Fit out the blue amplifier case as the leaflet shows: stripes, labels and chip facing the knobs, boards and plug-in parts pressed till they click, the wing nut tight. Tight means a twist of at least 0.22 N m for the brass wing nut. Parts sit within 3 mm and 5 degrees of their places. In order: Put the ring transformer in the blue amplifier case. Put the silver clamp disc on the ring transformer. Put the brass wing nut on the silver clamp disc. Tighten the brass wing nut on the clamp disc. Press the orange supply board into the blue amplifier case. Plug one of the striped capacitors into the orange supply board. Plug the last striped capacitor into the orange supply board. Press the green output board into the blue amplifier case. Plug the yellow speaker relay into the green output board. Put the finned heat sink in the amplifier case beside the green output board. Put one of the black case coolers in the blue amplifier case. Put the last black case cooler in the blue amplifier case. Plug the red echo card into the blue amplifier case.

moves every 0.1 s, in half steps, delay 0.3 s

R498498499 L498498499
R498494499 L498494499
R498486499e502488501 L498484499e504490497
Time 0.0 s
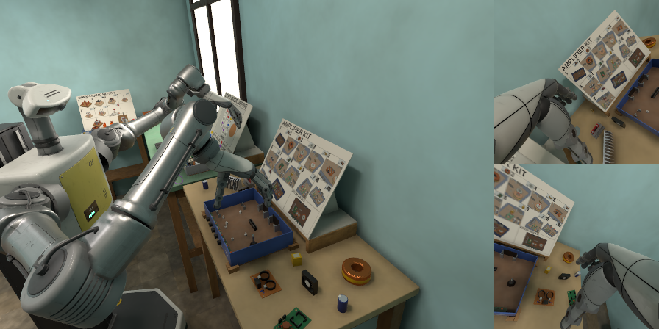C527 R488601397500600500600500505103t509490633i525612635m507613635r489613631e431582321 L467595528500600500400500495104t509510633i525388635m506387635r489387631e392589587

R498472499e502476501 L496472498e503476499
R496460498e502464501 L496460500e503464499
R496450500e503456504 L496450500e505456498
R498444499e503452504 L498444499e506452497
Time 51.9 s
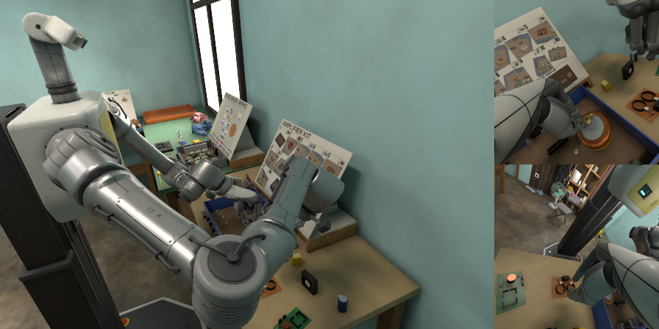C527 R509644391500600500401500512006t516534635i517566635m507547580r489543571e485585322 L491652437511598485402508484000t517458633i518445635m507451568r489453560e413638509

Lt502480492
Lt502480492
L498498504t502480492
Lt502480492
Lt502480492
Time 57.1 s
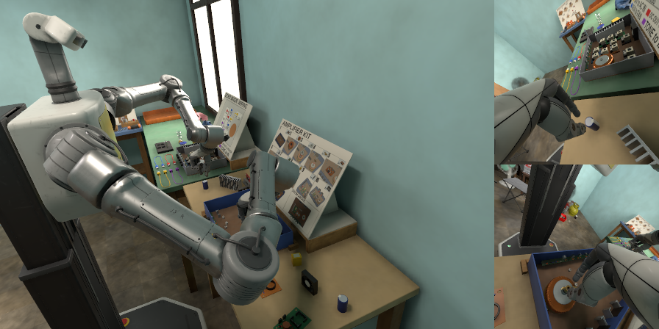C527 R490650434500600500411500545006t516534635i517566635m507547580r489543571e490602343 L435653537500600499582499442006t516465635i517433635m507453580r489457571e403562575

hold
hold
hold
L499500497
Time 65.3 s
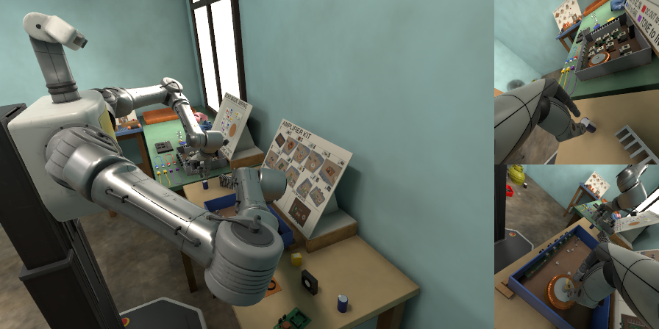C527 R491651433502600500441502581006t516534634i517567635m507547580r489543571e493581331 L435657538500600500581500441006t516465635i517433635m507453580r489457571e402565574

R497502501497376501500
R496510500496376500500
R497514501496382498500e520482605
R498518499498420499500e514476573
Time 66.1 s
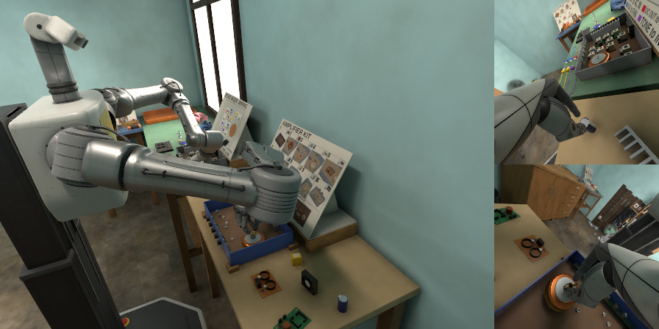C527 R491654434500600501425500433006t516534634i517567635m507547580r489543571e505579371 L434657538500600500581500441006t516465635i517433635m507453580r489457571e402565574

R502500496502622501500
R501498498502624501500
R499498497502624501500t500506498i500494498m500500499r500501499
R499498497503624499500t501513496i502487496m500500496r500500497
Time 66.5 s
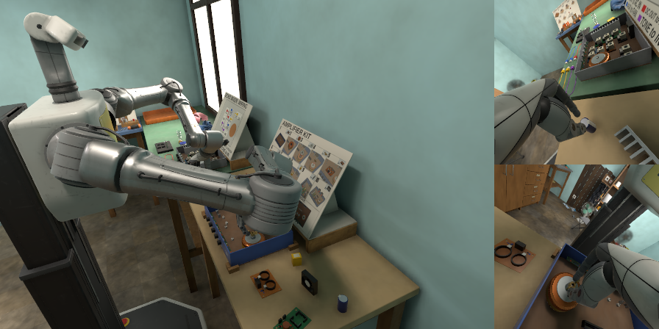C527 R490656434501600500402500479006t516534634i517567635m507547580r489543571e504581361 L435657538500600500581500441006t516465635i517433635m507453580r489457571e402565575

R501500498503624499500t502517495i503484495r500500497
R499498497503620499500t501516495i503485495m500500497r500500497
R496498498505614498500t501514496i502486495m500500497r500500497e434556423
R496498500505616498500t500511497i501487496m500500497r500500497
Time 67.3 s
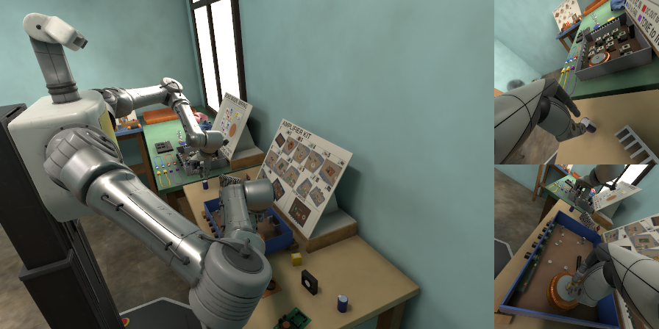C527 R491656434500600498496502600000t517538633i518563634m507547574r489543566e484593323 L435657538500600500581500441006t516465635i517433635m507453580r489457571e402565575

R498498499499624497500i499500500m500500499r500501499
R496498500499590497500t499500500i500501500m500500501r500501501
R496498500497542496500m499500503r500500502
Rt500499500i500501500m499500503r500499503
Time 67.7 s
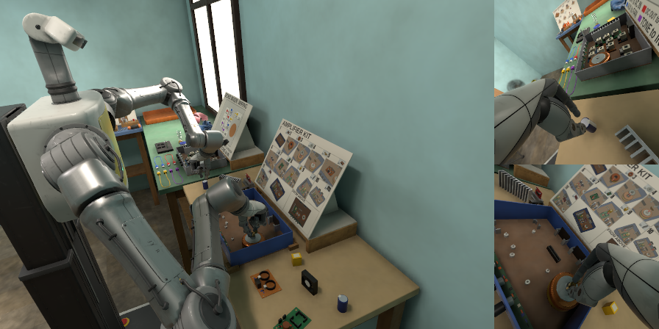C527 R491656434498600500575501566002t516537633i517564634m507548571r489544562e467622330 L434657538500600500581500441006t516465635i517433635m507453580r489457571e402565575

Rm500500503r500499503
R498498499501498498500t500501500i500498500
R500494500500464500500
R500486500500416500500t500503499
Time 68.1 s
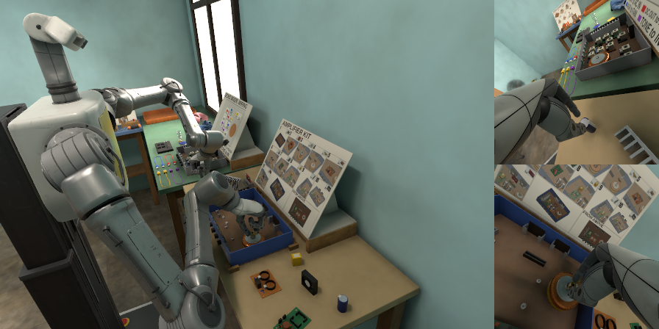C527 R491656433499600500595501530003t516536634i517565635m507547573r489545564e461633342 L435657538500600500581500441006t516465635i517433635m507453580r489457571e402565574

R501478498500388500500t500503499i500497499m500500499r500500499
R499474497502380501500t499498501i499503501m499500506r500499505e572354414
R499476497504378502500
R499482497503378504500
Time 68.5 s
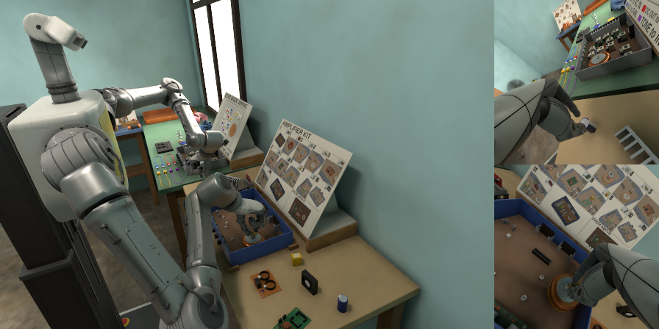C527 R491655434500600499583501556002t516537634i517564635m507547574r489544566e465626334 L434657538500600500581500441006t516465635i517433635m507453580r489457571e402565575

R501488498503382504500t500499500i500501500
R503490499503388504500e575388542
R501492498503388504500e563432565
R497494501500382504500e557472586
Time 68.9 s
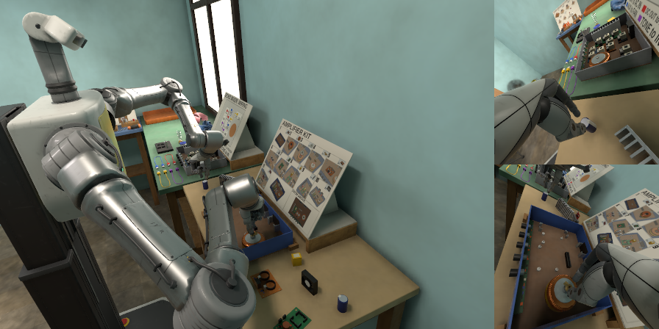C527 R490652434501600498509502600006t516535635i517566636m506547580r489543571e481596322 L435657538500600500581500441006t516465635i517433635m507453580r489457571e402565574

R496494503500378504500
R495494502500378504500
R495496502499378502500
R497500501497376501500e535500620
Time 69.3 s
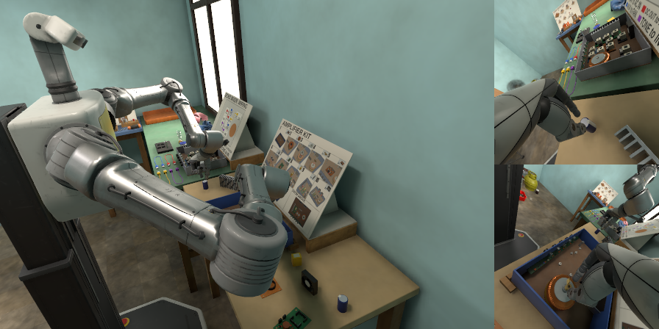C527 R491651433502600500433502574006t516534634i517566636m506548580r489543571e494580334 L435657538500600500581500441006t516465635i517433635m507453580r489457571e402565574

R497506501496376500500
R497512501496378500500
R498516499498404499500
R498518499498450499500
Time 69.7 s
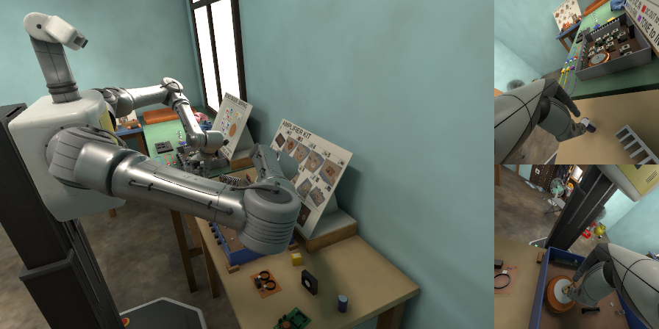C527 R491651434500600502400501494006t516534634i517566636m506548580r489543571e502581355 L435657538500600500581500441006t516465635i517433635m507453580r489457571e402565574

R496516498498512499500e498506504
R497510496498572499500e494504459
R499502497500608500500e488506424
R499500497500622500500
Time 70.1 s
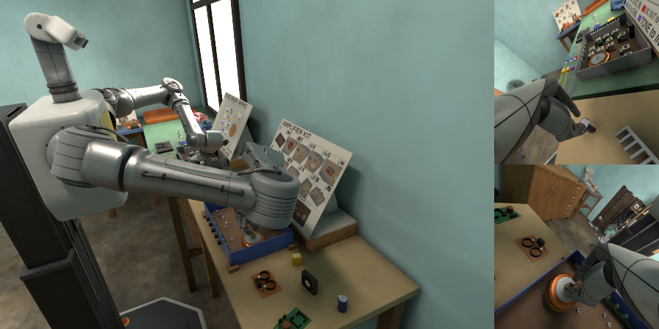C527 R491655434499600501424500435006t516534634i517566636m506548580r489543571e504582370 L434657538500600500581500441006t516465635i517433635m507453580r489457571e402565575

R501498498502624501500
R501498498502624501500
R501498498503624499500e461494389
R501498498503622499500
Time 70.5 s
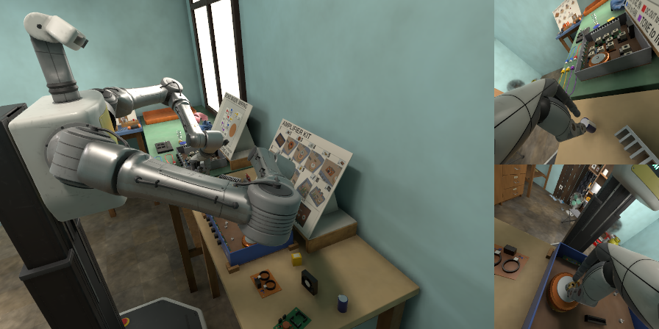C527 R490656434501600499400501495006t516534634i517567636m506548580r489543571e502584357 L435657538500600500581500441006t516465635i517433635m507453580r489457571e402565575

R499498497503620499500
R499498497504616500500e437544417
R496498498505614498500
R496498500504616497500i499498500
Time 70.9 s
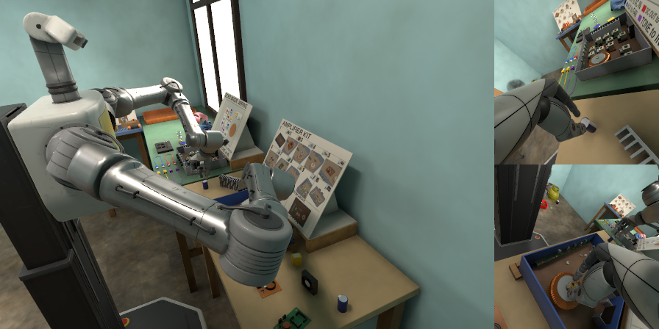C527 R491656434501600498433502574007t516534634i517568636m506548580r489543571e494583335 L434657538500600500581500441006t516465635i517433635m507453580r489457571e402565575

R497498501504620497500i499498499
R498498499502624496500
R498498499502624496500t500502499
R498498499500624496500
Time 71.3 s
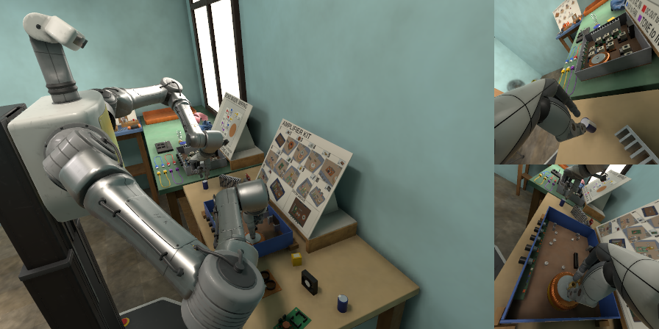C527 R491656434499600498510502599007t516534635i517568636m506548581r489543571e480598323 L435657538500600500581500441006t516465635i517433635m507453580r489457571e402565575

R498498499499606497500
R498496499499562497500
hold
R496498498t500502500
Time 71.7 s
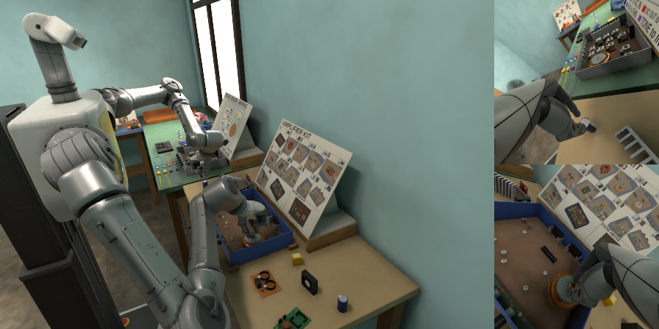C527 R491656434499600500584501555007t516534634i517567635m506548581r489543571e464626333 L434657538500600500581500441006t516465635i517433635m507453580r489457571e402565575

Rt500503500
R498496499498482499500
R500490500498436499500
R500482500500396500500i499500501
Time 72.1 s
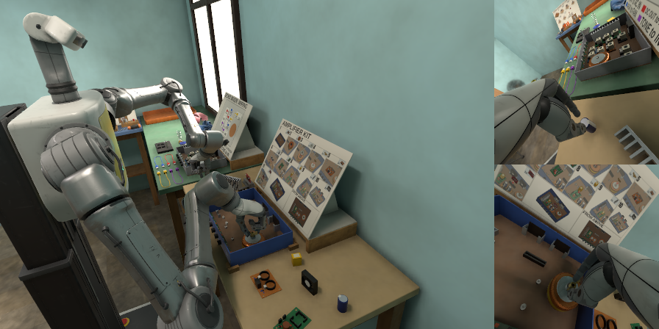C527 R491656434500600500595500531007t516534634i517566635m506548581r489543571e460634342 L435657538500600500581500441006t516465635i517433635m507453580r489457571e402565574

R499476497502378501500i500501501
R497474496504376502500t500499500
R499478497503384504500
R501486498503430504500
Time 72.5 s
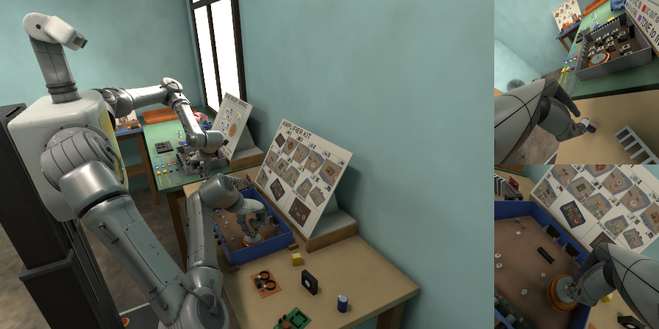C527 R491655434500600498575501566004t516536634i517566635m506548581r489543571e466623331 L434657538500600500581500441006t516465635i517433635m507453580r489457571e402565575

R500492500504476502500t500499500
hold
hold
hold
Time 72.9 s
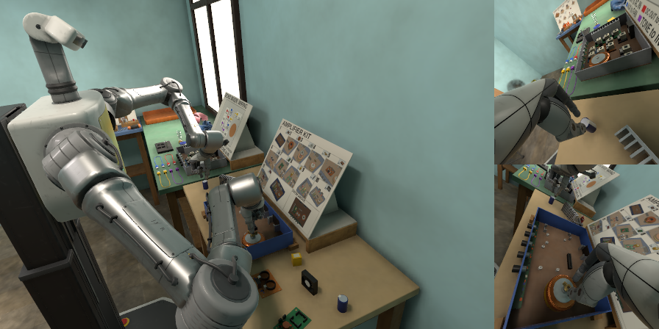C527 R491651434501600498509501600005t516535634i517567636m506548580r489543571e480597322 L435657538500600500581500441006t516465635i517433635m507453580r489457571e402565574

R500498500499454502500
R500498500499408502500e566410537
R504494502501390503500
R501494503501388503500
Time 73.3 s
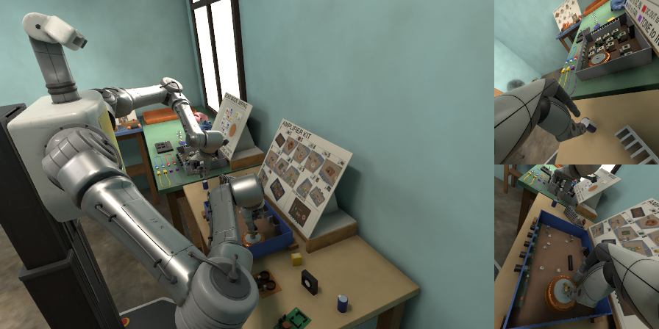C527 R491651434501600500508500600006t516535634i517567636m506548580r489543571e480596322 L434657538500600500581500441006t516465635i517433635m507453580r489457571e402565575

R496492503501388503500
R495494502501386503500
R496494500499386502500
R497496501497386501500
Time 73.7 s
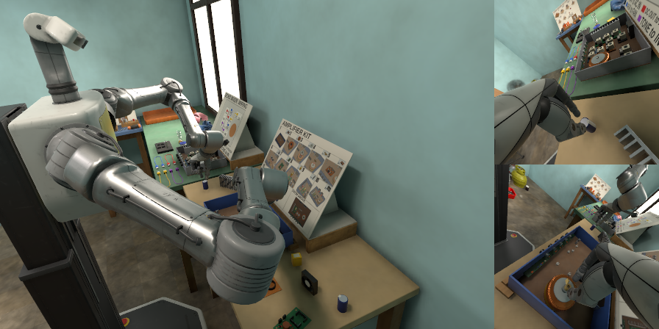C527 R491651434501600500440501580006t516534634i517567636m506548580r489543571e493581332 L435657538500600500581500441006t516465635i517433635m507453580r489457571e402565574

R497496501497386501500
R497498501496386500500
R497498501496388498500e520486601
R496500500496396498500e522452593
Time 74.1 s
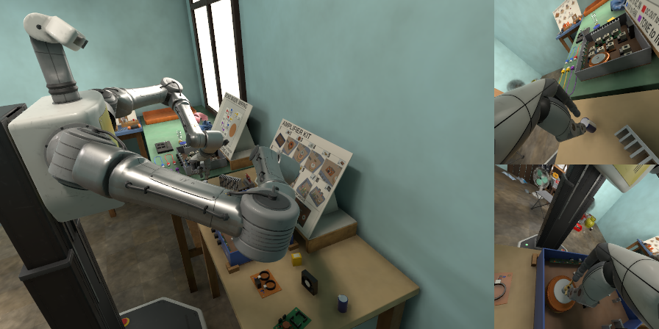C527 R491651434500600501401500511006t516534634i517567636m506548580r489543571e501582351 L435657538500600500581500441006t516465635i517433635m507453580r489457571e402565575

R498508499498432499500e516452565
R499518497498472499500e507474538
R499522497
R499520497498508499500
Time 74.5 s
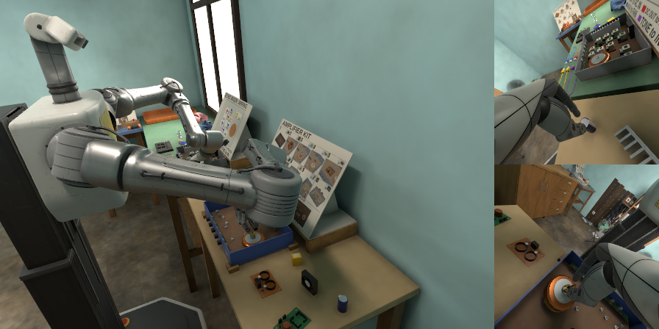C527 R490651434500600501423500437006t516534634i517567636m506548580r489543571e506578370 L435657538500600500581500441006t516465635i517433635m507453580r489457571e402565575

R499512497500546500500
R498504499501586498500
R499500497501606498500e486522418
R500500496502610501500
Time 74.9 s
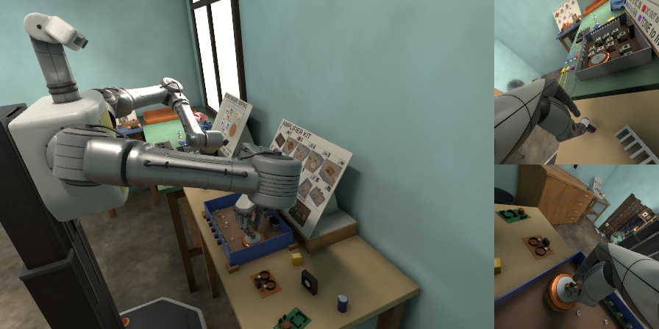C527 R491655434500600500429500429006t516534634i517567636m506548580r489543571e507575374 L435657538500600500581500441006t516465635i517433635m507453580r489457571e402565575

R501498498502612501500
R500498500502612501500i499500499e476498404
R500498500503612499500
R501498498503610499500
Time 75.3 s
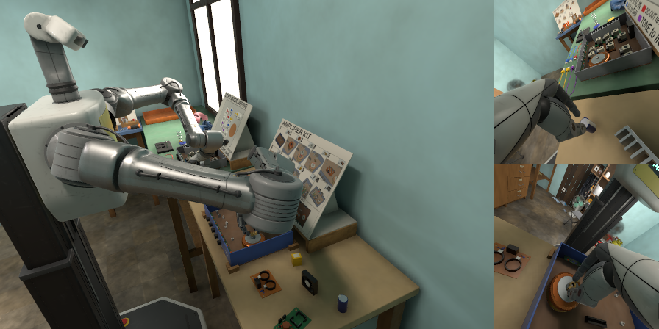C527 R490656434500600499400500490006t516534634i517567636m506548580r489543571e504579359 L435657538500600500581500441006t516465635i517433635m507453580r489457571e402564575

R502498496503610499500
R499498497503608499500e451522416
R498498499505606498500i500499500e434566423
R497498501505606498500
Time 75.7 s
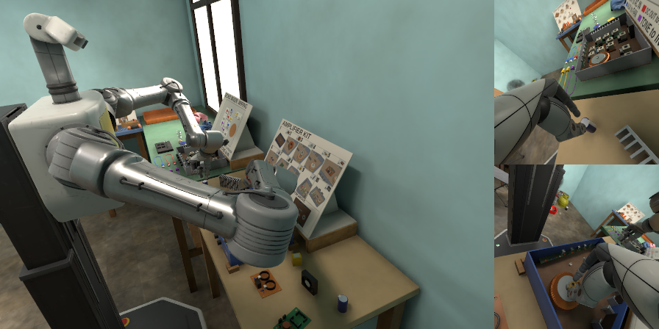C527 R491656434500600498424501565007t516534634i517567635m506548581r489543571e498578340 L435657538500600500581500441006t516465635i517433635m507453580r489457571e402565575

R496498498504608497500i500499500
R498498499502610496500e416636488
R498498499502612496500
R498498499502612496500
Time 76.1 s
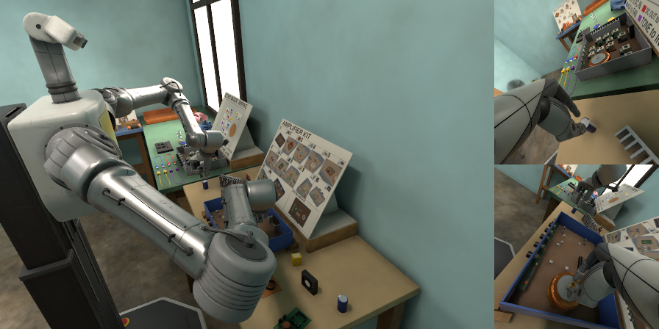C527 R491656434499600498491502600007t516534634i517567635m506548581r489543571e486589324 L434657538500600500581500441006t516465635i517433635m507453580r489457571e402565575

R500498500500612496500t500501500i499499500
R500498500499610497500i499498500
R497496501499578497500e470572584
R496498500497534496500t500502500
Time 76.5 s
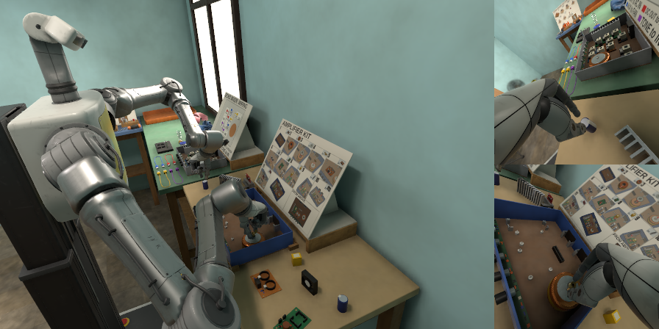C527 R491656434498600500565501576007t516534634i517567635m506548581r489543571e470616326 L434657538500600500581500441006t516465635i517433635m507453580r489457571e402565575

R498498499
Rt500502499
R498496499498496499500
R500492500500460500500
